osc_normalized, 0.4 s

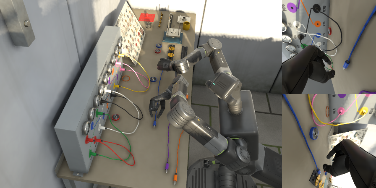R 487 -426 66, 4 -76 -65, 100 2 4, 8, tips 15 30 125, 15 64 126, 6 44 74, -10 40 66, -22 39 60. L 491 -9 68, 6 76 -65, -100 4 -4, 9, tips 16 -30 124, 16 -64 126, 6 -44 74, -10 -40 66, -21 -39 59. Base. Camera 417 936 1182, 11 -70 -71, -99 -16 0

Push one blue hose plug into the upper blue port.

[-0.013, -0.044, -0.015, 0.000, -0.025, -0.043, 0.83, 0.000, 0.000, 0.000, 0.000, 0.000, 0.000, 0.000, 0.000, 0.000, 0.000, 0.000, 0.000, 0.000, 0.000, 0.000, -0.013, -0.022, -0.016, 0.006, -0.020, 0.031, 0.82, 0.000, 0.000, 0.000, 0.000, 0.000, 0.000, 0.000, 0.000, 0.000, 0.000, 0.000, 0.000, 0.000, 0.000, 0.000, 0.000, 0.000, 0.000]
